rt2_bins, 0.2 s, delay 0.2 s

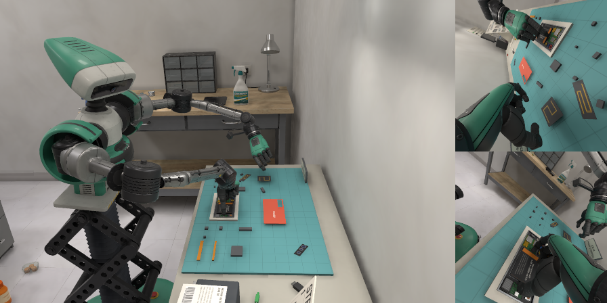R 467 -18 28, 0 -1 -100, -1 100 -1, 47, tips 16 3 124, 15 87 122, 7 44 74, -10 40 65, -22 39 58. L 625 212 69, 44 0 -90, 0 100 0, 31, tips 16 -15 108, 16 -79 109, 6 -43 74, -10 -40 66, -21 -39 59. Base. Camera 583 -1165 752, -8 91 -40, 100 6 -4

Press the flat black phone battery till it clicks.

0 128 128 126 128 128 128 177 128 129 127 128 128 128 128 128 128 128 128 128 128 128 128 128 128 128 128 128 128 173 128 128 128 128 128 128 128 128 128 128 128 128 128 128 128 128 128 128
